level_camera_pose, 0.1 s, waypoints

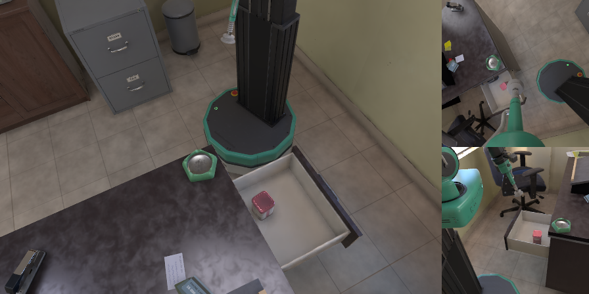R -24 589 748, -25 94 -25, -5 24 97, 40. Camera 1670, -7 84 53, 100 8 0
R494647437475594475495524597040

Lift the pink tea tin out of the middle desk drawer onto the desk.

R494650437
